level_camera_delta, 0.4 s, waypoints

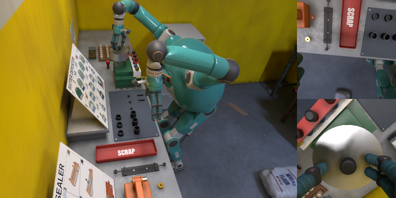R -148 613 1271, -1 100 0, -47 -1 -88, 55, tips 0 -37 146, 12 35 147, -12 36 147. L 49 561 657, 0 100 0, -25 0 97, 126, tips 0 75 145, 12 -74 147, -12 -74 147. Base. Camera 862, 4 63 78, 100 -7 0

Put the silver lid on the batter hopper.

R500494500500500500505t500497500i500502500m500503500 L500500500 B500500500
